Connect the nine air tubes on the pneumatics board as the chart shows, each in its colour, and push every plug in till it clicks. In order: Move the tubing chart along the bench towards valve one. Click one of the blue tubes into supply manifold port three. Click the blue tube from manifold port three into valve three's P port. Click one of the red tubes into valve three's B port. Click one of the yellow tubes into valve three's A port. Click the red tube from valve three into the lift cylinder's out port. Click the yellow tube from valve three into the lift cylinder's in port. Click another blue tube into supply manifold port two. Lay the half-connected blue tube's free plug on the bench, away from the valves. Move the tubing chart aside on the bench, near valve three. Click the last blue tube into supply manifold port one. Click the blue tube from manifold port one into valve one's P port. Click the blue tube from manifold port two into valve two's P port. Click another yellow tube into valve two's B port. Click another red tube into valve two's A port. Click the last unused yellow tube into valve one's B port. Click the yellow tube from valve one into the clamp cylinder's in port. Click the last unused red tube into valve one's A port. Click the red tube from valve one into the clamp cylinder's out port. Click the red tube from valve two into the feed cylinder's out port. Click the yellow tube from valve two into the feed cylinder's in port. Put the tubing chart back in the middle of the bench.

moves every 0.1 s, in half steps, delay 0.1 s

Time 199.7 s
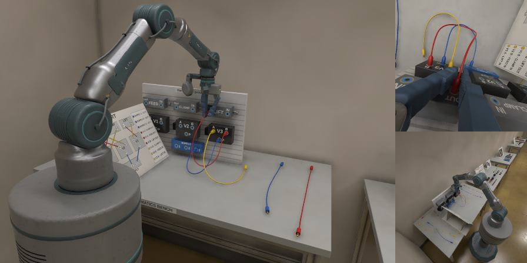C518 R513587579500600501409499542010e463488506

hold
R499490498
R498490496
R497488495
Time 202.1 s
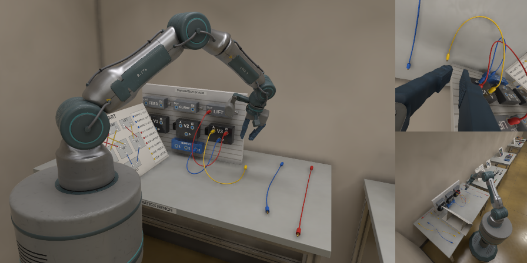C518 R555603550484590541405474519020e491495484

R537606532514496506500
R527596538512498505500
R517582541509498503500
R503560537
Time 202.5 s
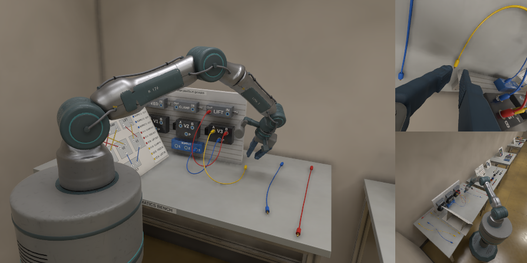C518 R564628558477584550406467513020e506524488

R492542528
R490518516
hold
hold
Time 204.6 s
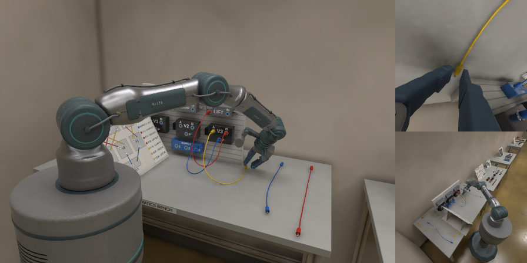C518 R561639565468583546410458512020e508542494

R487510511
R492506507
hold
hold
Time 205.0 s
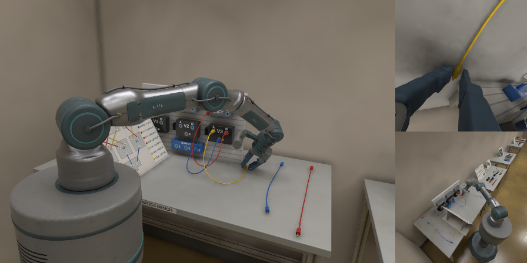C518 R560642567468583546410458512020e508544495

R496502499
hold
R496504499
R496506499
R496496499500500500500
R496496499
hold
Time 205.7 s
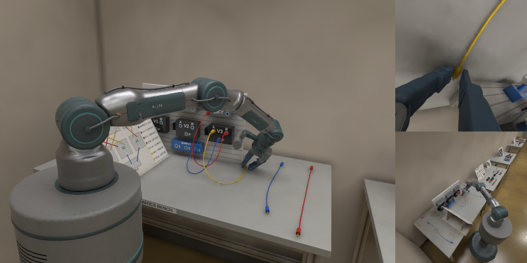C518 R560642568468583546410459513020e508544495

hold
hold
hold
R496498499501500502489
hold
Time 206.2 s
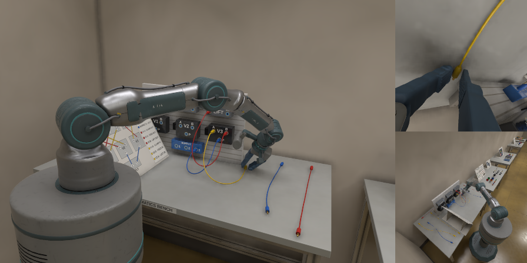C518 R560642568468583546410458512020e508544495

hold
hold
hold
hold
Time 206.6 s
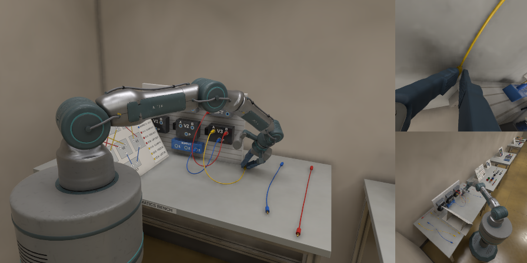C518 R559643568467582546410458512008e508545495

hold
hold
R497496499500500500513
hold
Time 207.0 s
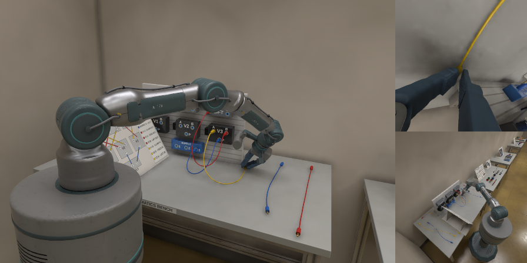C518 R559642568467582546410457512008e508545495

R495498498498500501500
R495500498
R496504499
R496506499
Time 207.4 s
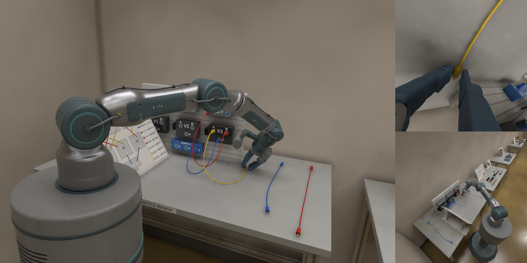C518 R560642568467583545410458513020e508545495

R496510499
R496512499501498502500
R496514499
R496514499
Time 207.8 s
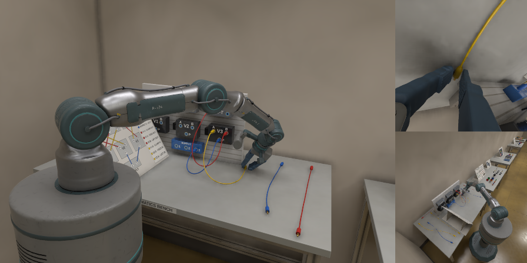C518 R560643567467583545410458512017e508547495

R494514500
R494516500501500502491
hold
hold
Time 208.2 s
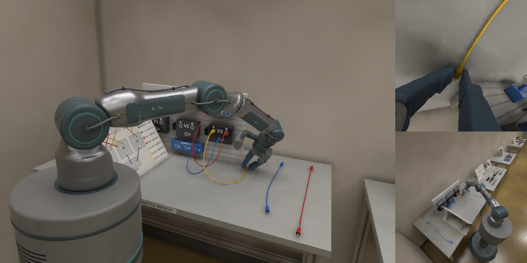C518 R560644567467583545410458513010e508548496

hold
hold
hold
R493498492501502502500
R492490482501506502500
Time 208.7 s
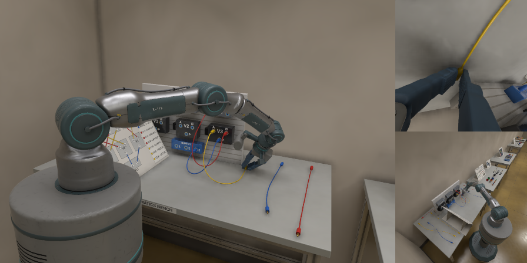C518 R560644567467583545410457513010e508547495

R491486461502512499500
R491486446502516499500
R491490439500518500500
R491494440500518500500
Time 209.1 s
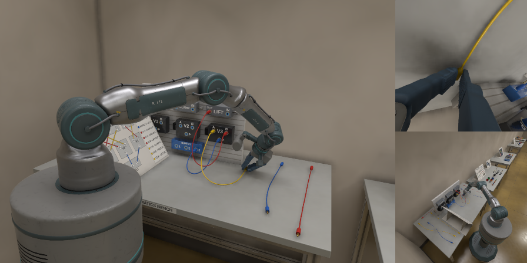C518 R559642559471582549412457521010e508533490

R492496442500518500500
R491496441498520501500
R492498442498520501500
R492498443499518498500
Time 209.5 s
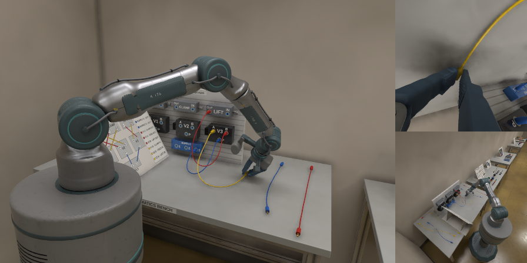C518 R558642546479582553417457534009e508522483

R493502451499514498500
R495502464500510500500
R495502481498506501500
hold
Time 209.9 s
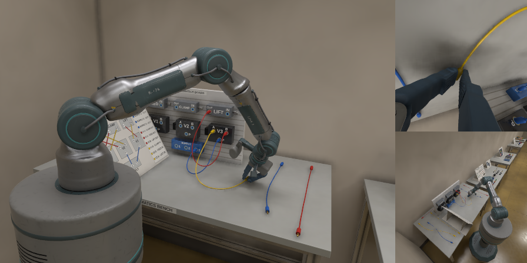C518 R557643537484582555420457542009e509518478

R497498500
hold
hold
hold
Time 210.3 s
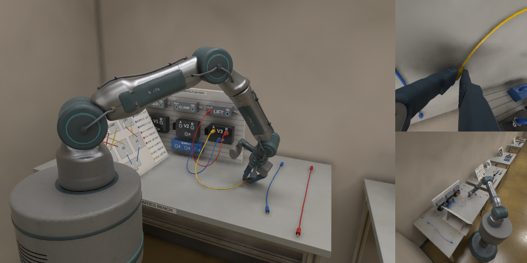C518 R557643536484583554421457543009e509519479

R497494500502500499511
R497492500500500500500
R497482497496500501500
R498470494490498503500
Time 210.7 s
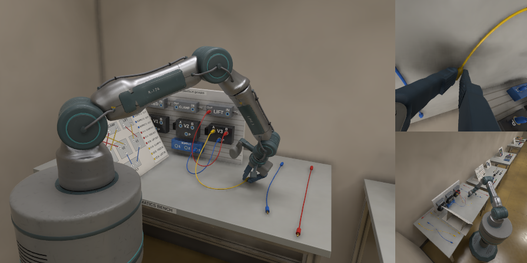C518 R557643536484583554421457543015e508518478

R498470488478496505500
R500476484468494508500
R501480484465494510500
R501482482466496511500
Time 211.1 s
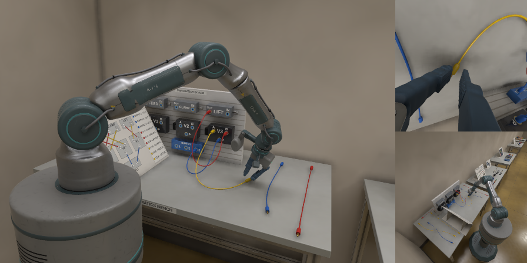C518 R557637534479590538421461548020e506515481

R500484483470496510500
R499488488477498506500
R498492494488498504500
hold
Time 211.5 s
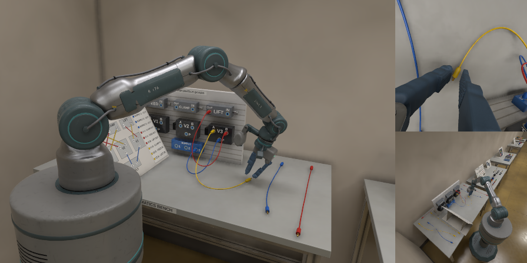C518 R558635531473594519423467554020e506518485

hold
hold
hold
R494508502502506499500
R492518506501512497500
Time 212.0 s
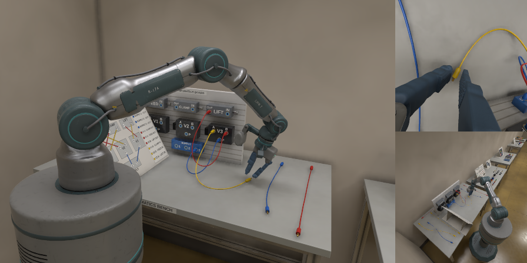C518 R558635531472594519423467554020e506519485

R489526508499518498500
R488530511500520500500
R489528509502518499500
R491520505500514497500
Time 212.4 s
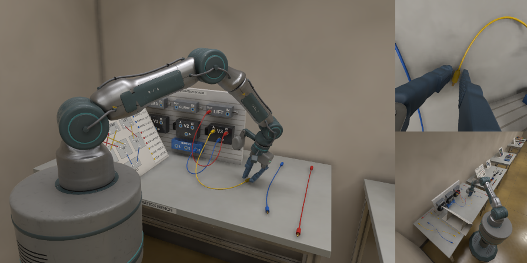C518 R556642533476594523431467564020e506520486

R493514504
R493508504500502500500
R496506501
R499504499
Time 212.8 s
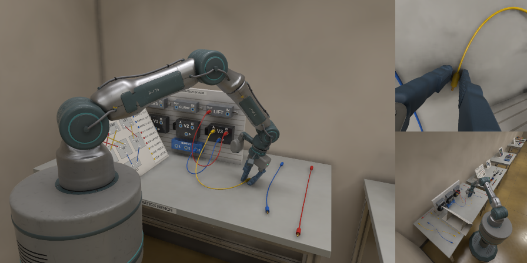C518 R555645534477595523433467567020e506521487

R499504499
R499506499
hold
R497506500500500500489
hold
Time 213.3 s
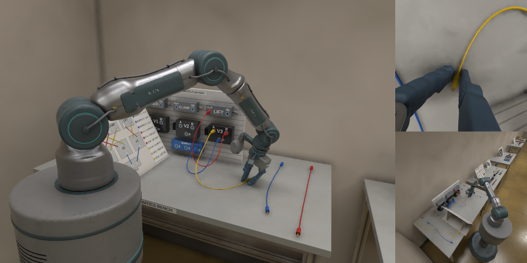C518 R555645534477595523433468567019e506521487

hold
hold
hold
R497502500
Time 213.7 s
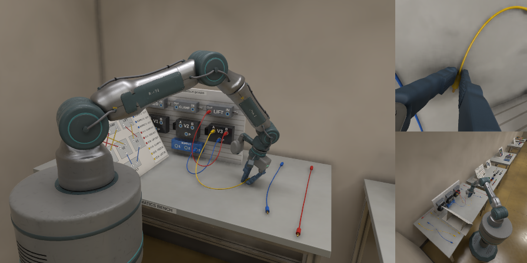C518 R555646534477595523433468567011e506522487

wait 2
R496478501
R494450503
R487420504499496496500
R476404507496492496500
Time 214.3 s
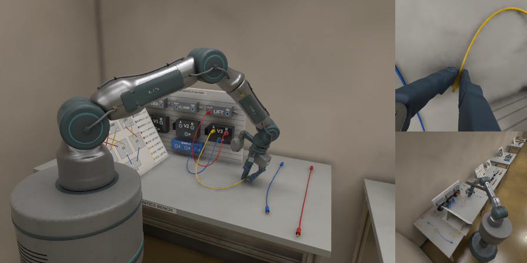C518 R555641534477595523433468567011e505518487

R467390515494490494500
R464386520492488491500
R459386524491484490500
R454388530491482489500
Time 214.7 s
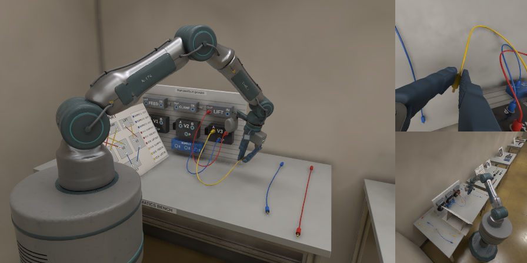C518 R548616538483597517426476562011e491496487

R451392535488482489500
R448396540489482489500
R445404547491480487500
R446414553490480485500
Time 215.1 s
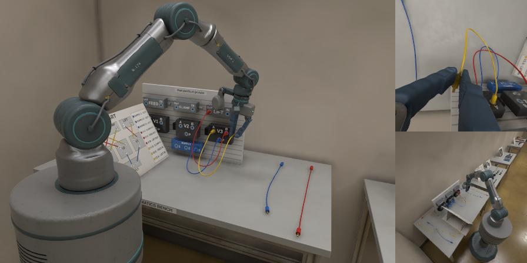C518 R539596545489599508417486554011e479486489

R455436560492482486500
R467462564493484488500
R487492554496490493500
R504510540
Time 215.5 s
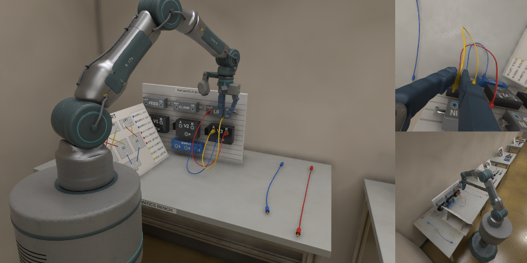C518 R530582558499600501410499543011e469482494

R507510519
R502502504
hold
hold
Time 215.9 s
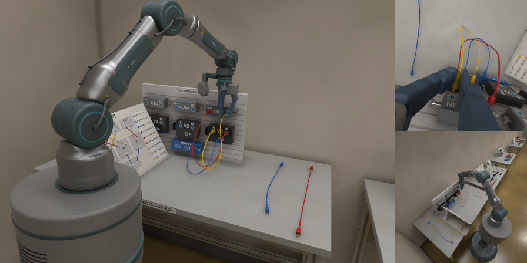C518 R531584563500600501409500541011e470485498

hold
hold
hold
hold
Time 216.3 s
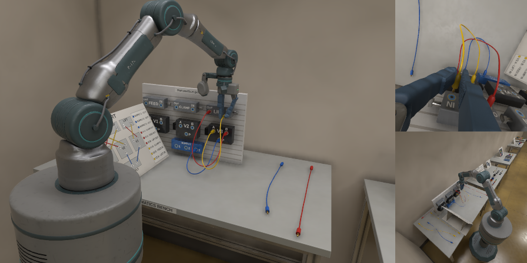C518 R531584563500600501409500541011e470485498

R500498504499498498500
R503498512
R504498514
R502498510
R501496508
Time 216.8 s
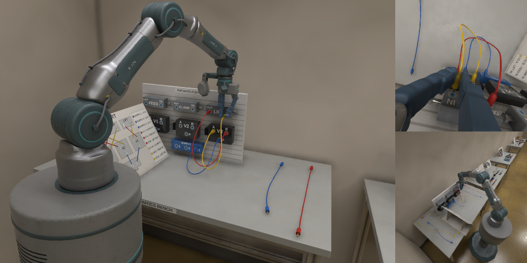C518 R532584566501600500409500540011e471487500

R501496506
R500498504
R499498503
R499498503
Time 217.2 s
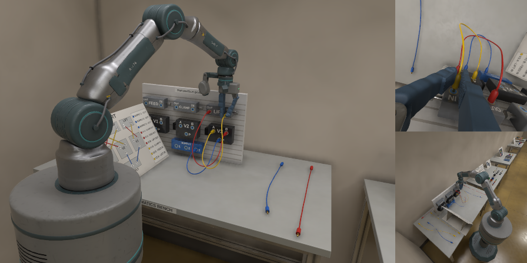C518 R532584567501600500409500541011e471488500

hold
hold
R499498503
R500500504
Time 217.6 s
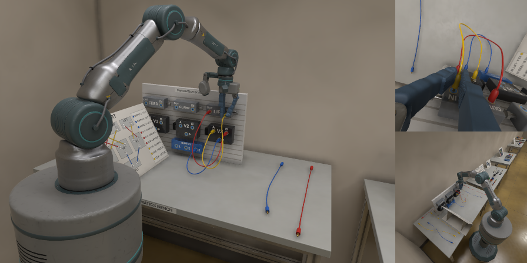C518 R532584567501600500409500541011e471489501

R501500508
R501500508
R501500506
hold
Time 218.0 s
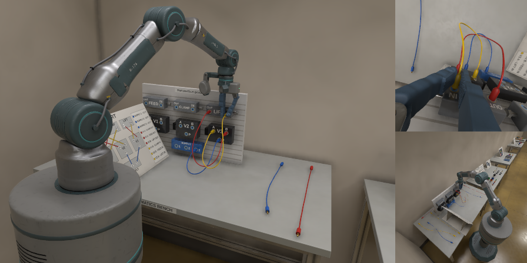C518 R533584568501600500409500541011e472490501

hold
hold
hold
R497498499
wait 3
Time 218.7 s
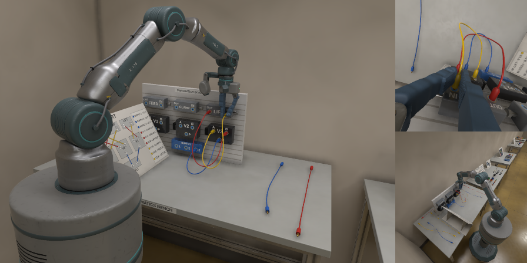C518 R533584568501600500409500541011e472490501

R497496499
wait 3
R497496499500500500510
R497496499500500500507
hold
R497498497
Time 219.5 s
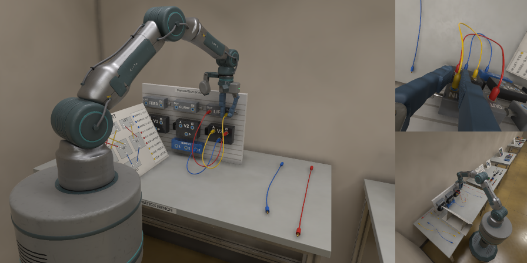C518 R533584568500600500409500541019e472490501

R497500497502500499500
R496506500507500497500
R496512502513500494500
R497510499515502493500
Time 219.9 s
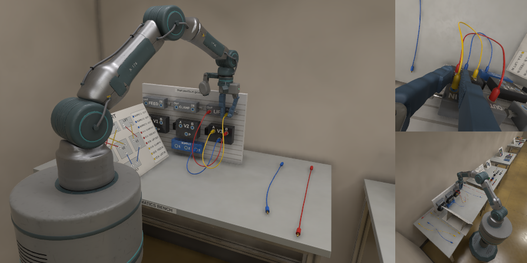C518 R533585569502600504409500541018e471487500

R498506495511502495500
R497502497
R496500500502500499500
hold
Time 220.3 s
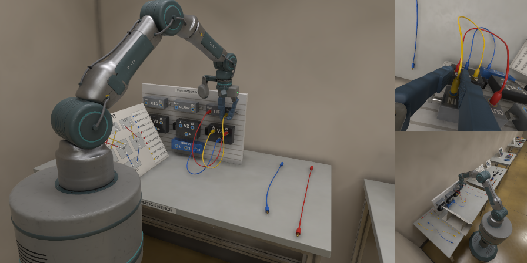C518 R533587568505599510409500541018e470485498

hold
R497498497500500500482
hold
hold
hold
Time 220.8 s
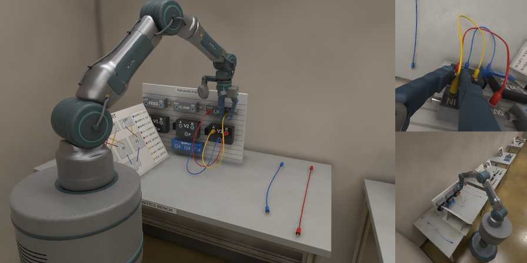C518 R532587568505599510409500541012e470485498

hold
R497494499494500501500
R499490498485498505500
R501490502485500507500
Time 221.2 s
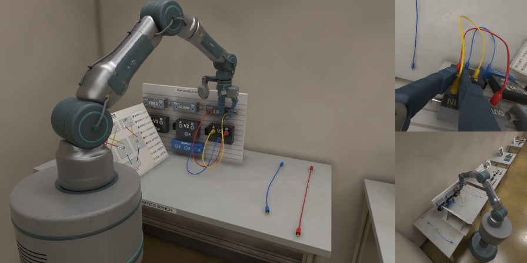C518 R533587568504600506409501541011e471488500

R502494508
R504496514
R506496517
R507494521502498499500
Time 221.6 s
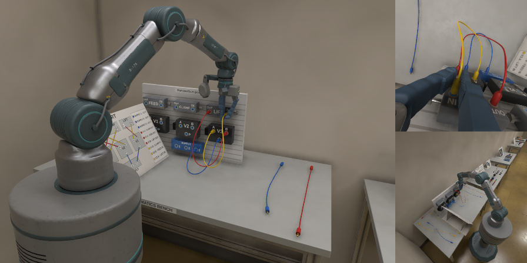C518 R533586568501600501409500542011e472490502

R507494521
R507492519
R505490515
R506490517
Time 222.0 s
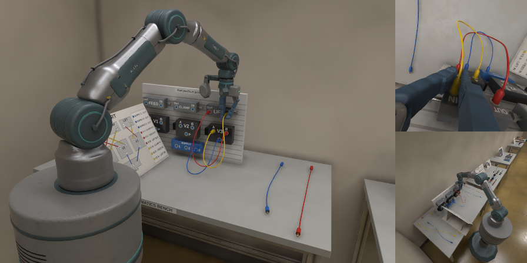C518 R533587569500600501409500541010e473492503

hold
R503490512
R501488506
R499488503
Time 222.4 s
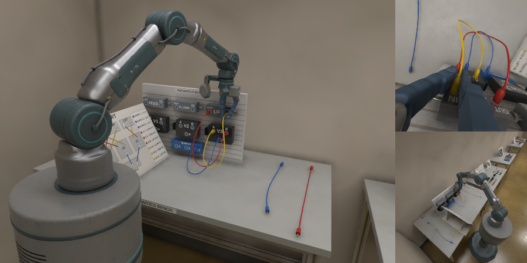C518 R533587570500600501409500541010e473492503

hold
hold
R497488499
R497488497
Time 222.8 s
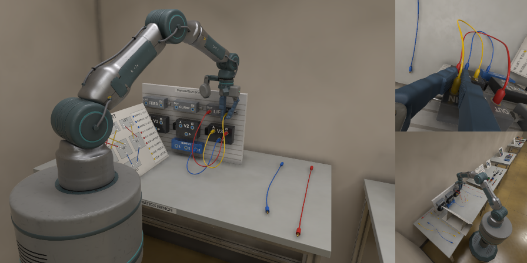C518 R533587570500600501409500541010e473491502

hold
R497488497501500497511
hold
R497488497502500499500
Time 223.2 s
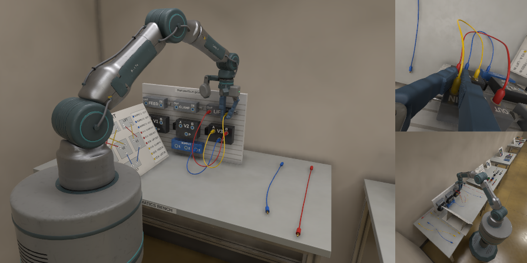C518 R533587570501600501409500541010e472491502

hold
R497494497
R497476497
R496452495500502500500
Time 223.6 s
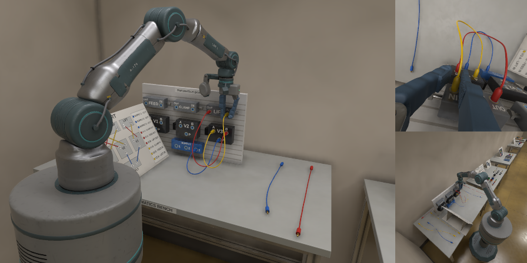C518 R533585569501600502409500541021e472489501

R495432489500512500500
R497428479501524502500
R505436466502538504500
R515450454503548505500
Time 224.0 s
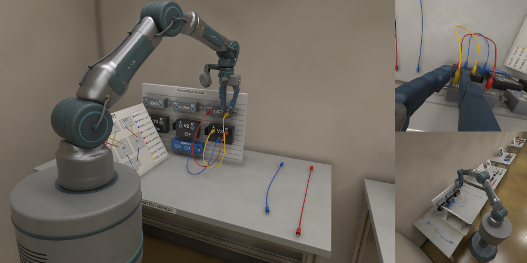C518 R533571566500600502415499553021e470484496

R521462446503552505500
R523468444504554505500
R524472443504554504500
R524478443505552504500
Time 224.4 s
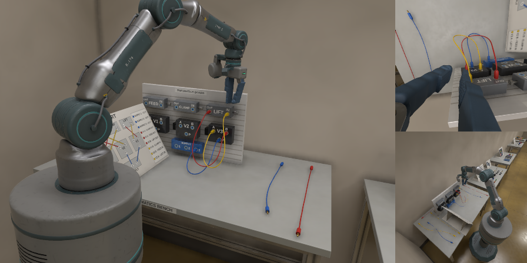C518 R538563555498600506443494582021e470479488

R524482442505552503500
R526482442505554503500
R528484442506554502500
R527486441504552501500
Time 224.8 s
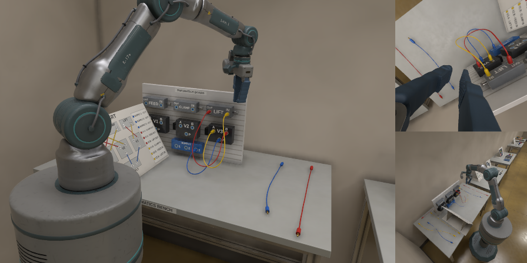C518 R545560542499599511480489597021e470475479

R527488441504552501500
R527486441506552498500
R527488440506554498500
R529488441506554497500
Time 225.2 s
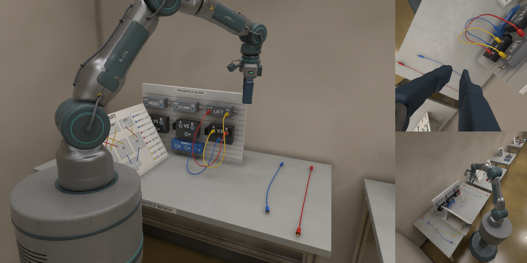C518 R550558531503599514515485598021e469472474

R529488440503552497500
R530488439503552497500
R529488438504552496500
R530490436505552497500
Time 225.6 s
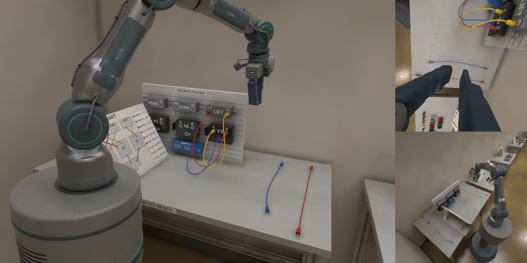C518 R558556516512598515557480580021e467469466

R530488435505552496500
R532488435503552494500
R531486432502552494500
R533486430502552494500
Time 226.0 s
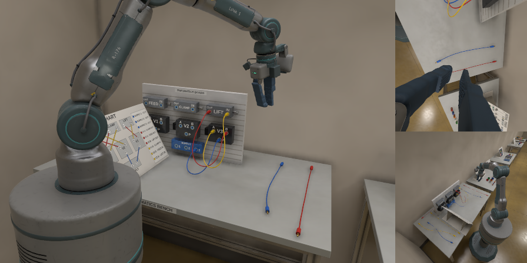C518 R566554502520597513583476551021e467467461

R535484428501550494500
R535484426500550494500
R534482423500550494500
R535482421499548494500
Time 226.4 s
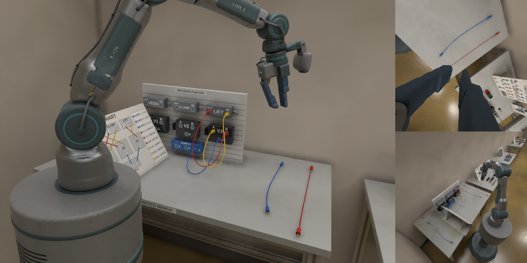C518 R573552488527596506594472520021e467467458

R534480425499540494500
R531480433498534494500
R523482447498524496500
R516486460498516498500
